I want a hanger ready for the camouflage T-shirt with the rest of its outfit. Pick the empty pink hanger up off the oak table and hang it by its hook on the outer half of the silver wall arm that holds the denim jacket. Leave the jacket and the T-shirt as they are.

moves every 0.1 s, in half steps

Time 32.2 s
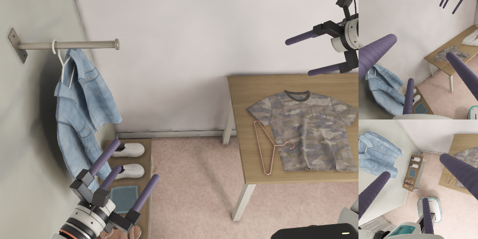C553 R585638410450573546555487582116e666673356 L473645328546507588588512453116e419704201

R501498498 L501498498
R502508501
R504526506
R508546513
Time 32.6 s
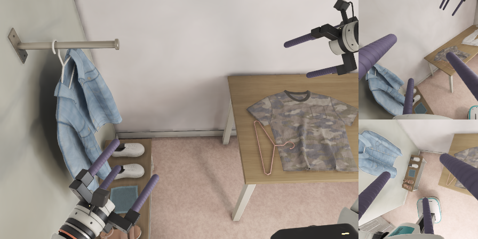C553 R586642411450573546555486582116e667675356 L472645328546507588588512453116e419704201

R510564520
R511580525
R512592527
R512598527
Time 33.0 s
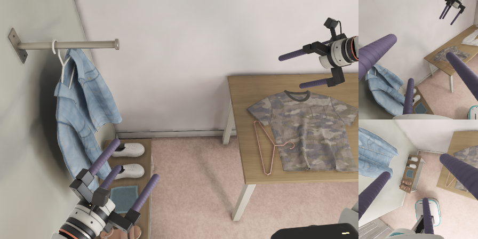C553 R588661418450573546555487582116e674687356 L473645328546507588587512453116e419704201

R512598527
R512596527
R510596527500498500497
R510596527
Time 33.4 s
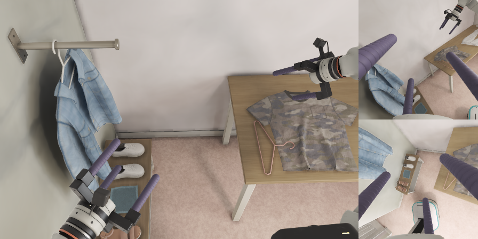C553 R590680423449573546555487582116e681699352 L473645328546507588587512453116e419704201

R510596527500500500492
R511596525
R511598525501500498493
R513598525499500497500
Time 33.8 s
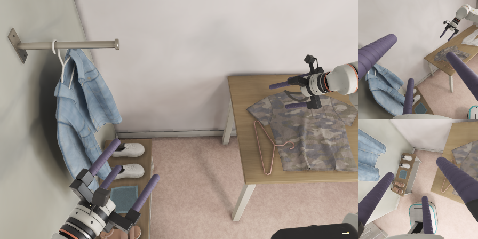C553 R592706431450574546555486582101e686709346 L473645328546507588587512453116e419704201

R513598525497500495492
R511598525496498494500
R511598523494498494489
R511598523494500492500
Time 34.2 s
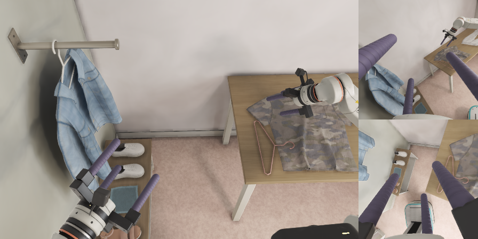C553 R595728437453578542553487584082e688713344 L473645328546507588588512453116e419704201

R511598523492500491489
R512600521492500491500
R512600521491500489488
R510600520490500486500
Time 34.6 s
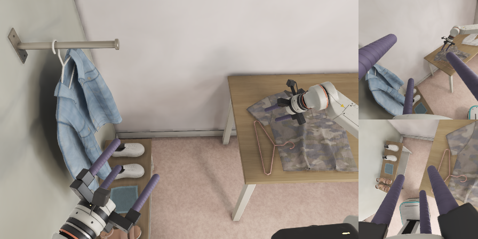C553 R597751442459584536552489585058e687714345 L473645328546507588588512453116e419704201

R511600518490500486489
R513600519490500486500
R513600519488500485490
R511598516486500485500
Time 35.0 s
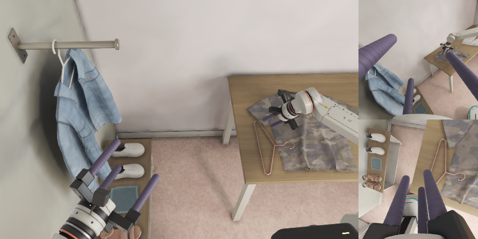C553 R599774447469591528551491586037e683712352 L473645328546507588588512453116e419704201

R512600515485500482495e463500547
R512600515485500482500
R511604512485498482500 L501498496
R511600512485498480500
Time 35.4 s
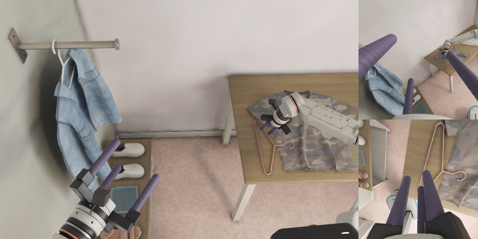C553 R602794450480596517549495587031e673712362 L473645328546507588588512453116e419704201

R511600510485500480500
R509596509485500482500
R508592507487500483500
R507582504488500485500
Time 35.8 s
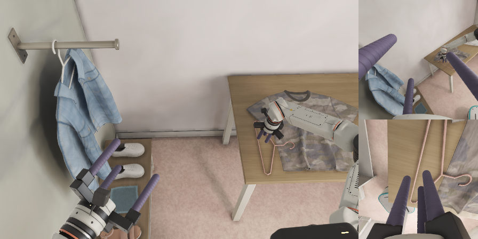C553 R604816452494600505548499588031e659715373 L473645328546507588588512453116e419704201

R506568502491500489500
R504550499496500492500
R503536499499500496500
R503520499
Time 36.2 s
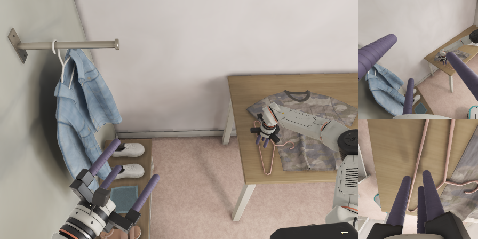C553 R605830453500600500548500588031e651719378 L473645328546507588588512453116e419704201

R501506498500500500500
hold
hold
R501498498
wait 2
R501496496
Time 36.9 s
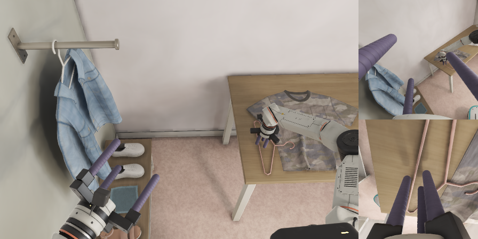C553 R605830453500600500548500588031e650720378 L473645328546507588588512453116e419704201

hold
hold
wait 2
R499502496
R498506493
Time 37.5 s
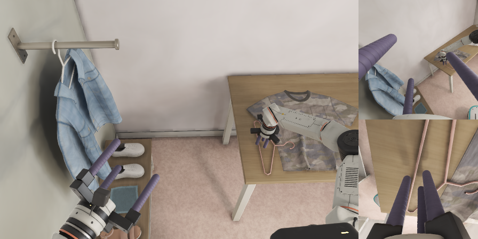C553 R605830452500600500548500588031e650720378 L473645328546507588588512453116e419704201

R498508493
R497508495
R499510496
R501510498
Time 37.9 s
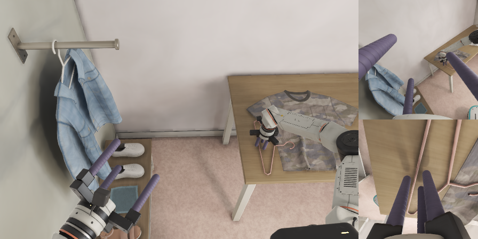C553 R604833451500600500548500588031e650721378 L473645328546507588588512453116e419704201

R501508498
R501508498
R503508499
R501508498
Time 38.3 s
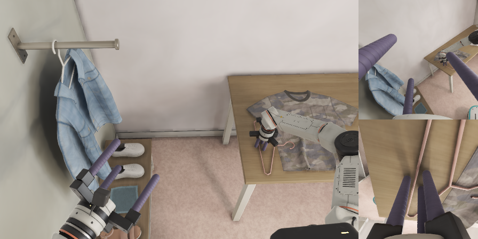C553 R604835451500600500548500588031e649722379 L473645328546507588588512453116e419704201

R500512500500500500497
R501498498500500500509
hold
hold
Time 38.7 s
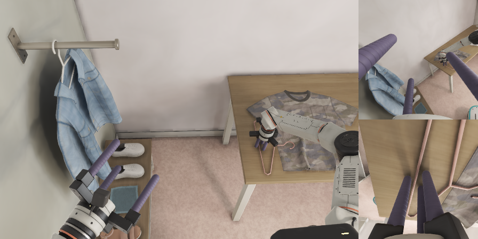C553 R604835451500600500548500588030e649722379 L473645328546507588588512453116e419704201

hold
hold
hold
R490498499
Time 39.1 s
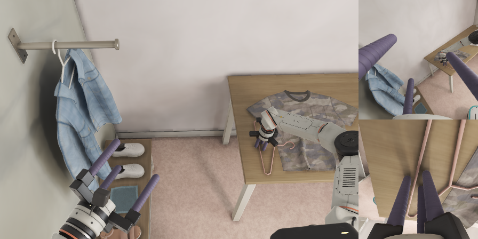C553 R604835451500600500548500588030e649722379 L473645328546507588588512453116e419704201

R475498500
R456498498
R446498497
R435498497
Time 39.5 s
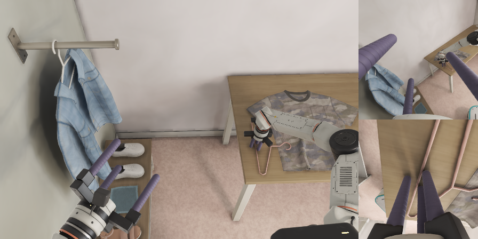C553 R596835451500600500548500588030e644722381 L473645328546507588588512453116e419704201

R432498496
R430498496
R434498497
R442498497
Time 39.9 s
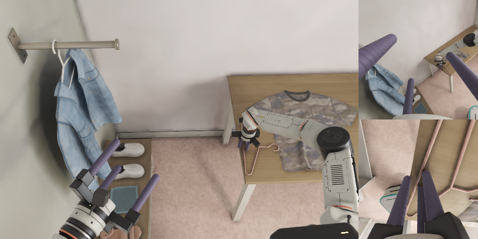C553 R580835451500600500548500588030e635723384 L473645328546507588588512453116e419704201

R452498499
R463504498
R475508498
R488506498
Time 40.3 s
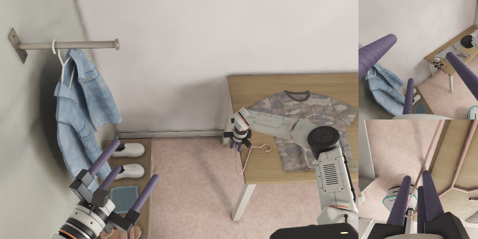C553 R572836451500600500548500588030e628724385 L473645328546507588588512453116e419704200

R496500499
hold
hold
R504504499
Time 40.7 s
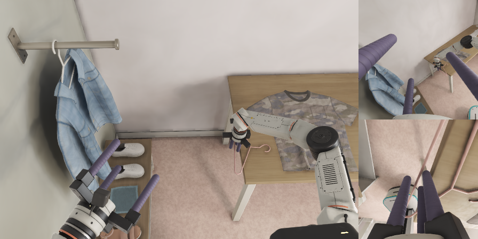C553 R571836451500600500548500588030e628724385 L473645328546507588588512453116e419704200

R506510500
R505510497
R503506499
R501502498
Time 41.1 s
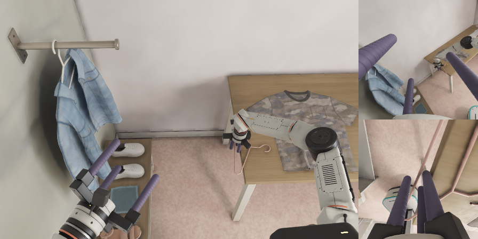C553 R572839451500600500548500588030e627726385 L473645328546507588588512453116e419704200

hold
R501498498500500500470
hold
hold
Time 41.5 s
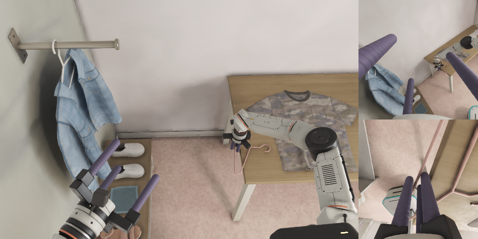C553 R572839451500600500548500588021e627726385 L473645328546507588588512453116e419704200

hold
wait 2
R501496498
R501486498
R503472499
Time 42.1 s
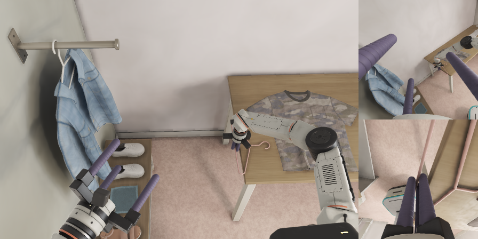C553 R572838451500600500548500588011e628725385 L473645328546507588588512453116e419704200

R503456499
R501446498
R501448498
R503458499
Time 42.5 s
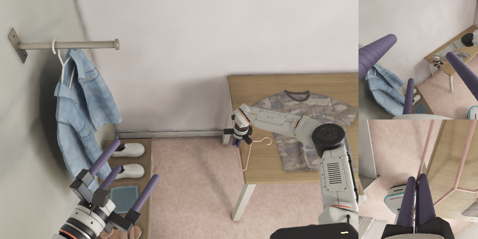C553 R572828451500600500548500588011e631719385 L473645328546507588588512453116e419704200

R501478498
R499492497
hold
hold
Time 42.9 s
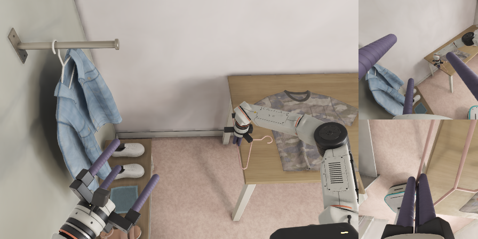C553 R572825451500600500548500588011e632718385 L473645328546507588588512453116e419704200

R500484500506494500500
R500468500513488500500
R499450502516484501500
R495438503521478501500
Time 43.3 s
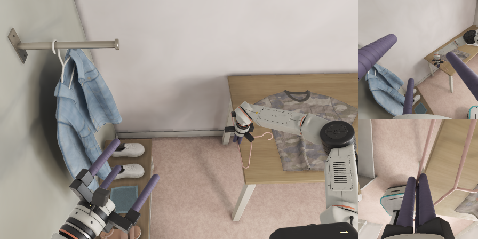C553 R572821451500600506543495590011e637714384 L473645328546507588587512453116e419704200

R491430501525474500500
R487426500525474500500
R484422499525474500500
R480422497527474501500
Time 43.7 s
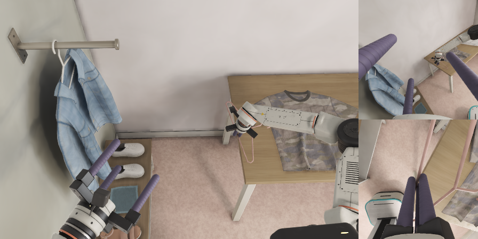C553 R569803452495596527522475594011e646706380 L473645328546507588587512453116e419704200

R476422496527474501500e533484484
R474422496525474500500e528486484
R470420494525472500500
R466420493527472501500
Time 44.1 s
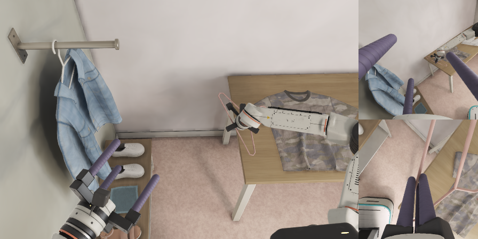C553 R563786451488589544503456590011e653702376 L473645328546507588587512453116e419704200

R463418492527474501500
R461420491527474501500
R457420490527474501500
R456420487527474501500
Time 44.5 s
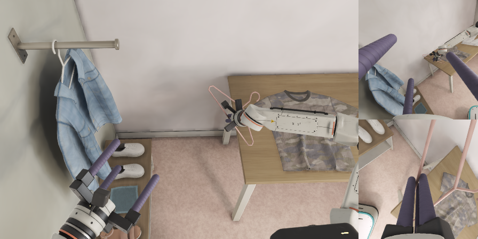C553 R554768449477578558486438577011e656697373 L473645328546507588587512453116e419704201

R454420487525474500500
R452420486527472503500
R448422485527472503500
R448422485527474501500
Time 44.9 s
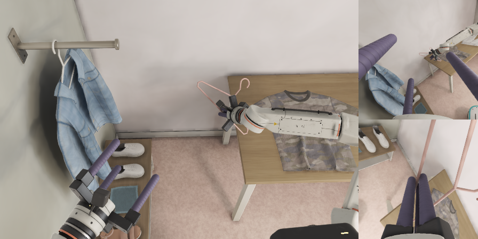C553 R543751446463565566472424559011e658694371 L473645328546507588588512453116e419704201

R446422484527474501500
R444422484527472501500e495496503
R442424483527472501500
R442426483527474503500
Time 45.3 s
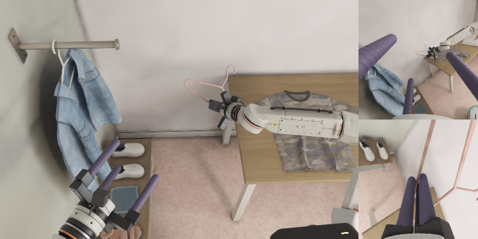C553 R530734443449551569462414535011e657692372 L473645328546507588588512453116e419704200

R441426480527472503500
R439426480527472501500
R441430482527474501500
R439432482527474503500
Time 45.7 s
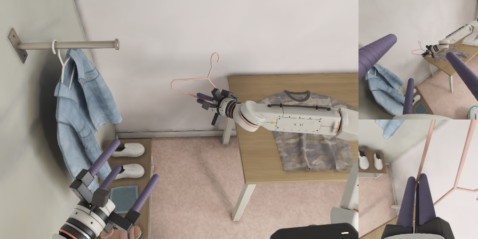C553 R516719439435537567458410509011e653688373 L473645328546507588588512453116e419704200

R437434479527472503500
R439436480529472501500
R439438480529472501500
R437442479527472503500
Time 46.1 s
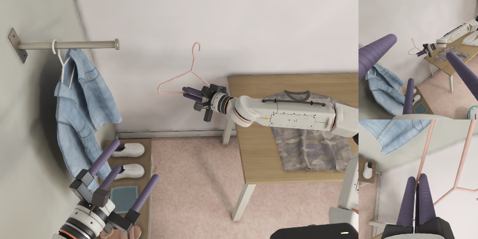C553 R502705435422523558460411481011e647685374 L473645328546507588588512453116e419704200

R437444479527472503500
R439446480527474503500
R441448482527474501500
R439450482527472501500
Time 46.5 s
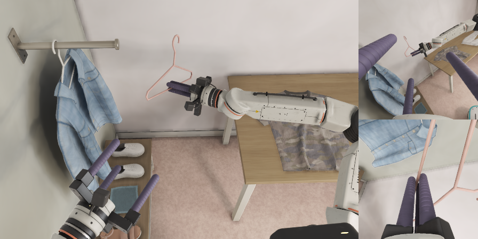C553 R487693431411512544467417455011e639682377 L473645328546507588588512453116e419704200

R441454482527472503500
R442458483527474503500
R442462483527474501500
R442464483527474501500
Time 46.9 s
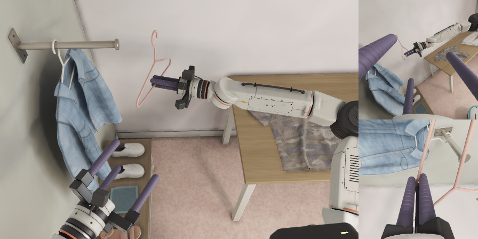C553 R474684427403505526479428433011e628680379 L473645328546507588588512453116e419704200

R444468484527474503500
R448472487525474502500e434500509
R455478489523476501500e437498504
R463482490521480501500
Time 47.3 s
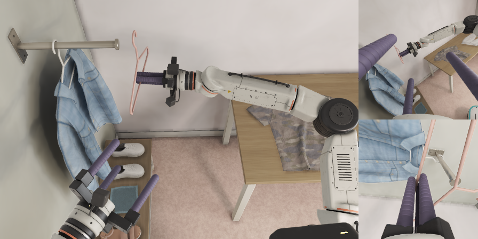C553 R461679425400501507494443418011e615679380 L472645328546507588588512453116e419704201

R475488494515486501500
R482490496510490501500
hold
R503496499
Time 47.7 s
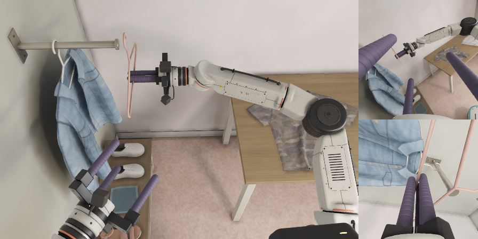C553 R456677424400501499501450413011e609679381 L472645328546507588588512453116e419704201

hold
hold
R503498499
hold
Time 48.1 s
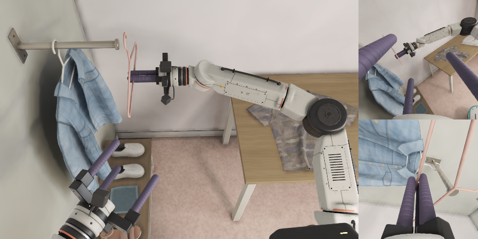C553 R456677424400501499501450414011e609679381 L472645328546507588588512453116e419704201

R496496501
R484494503499498502500
R467494504
R453496501
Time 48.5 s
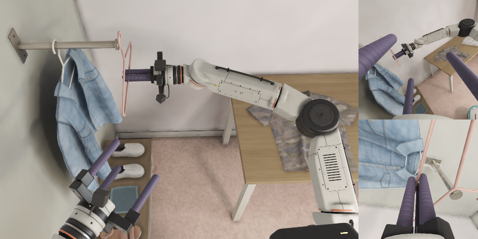C553 R450676425400500497502449414011e603680381 L473645328546507588588512453116e419704201

R444498498
R444502498
R449504502
R460508508
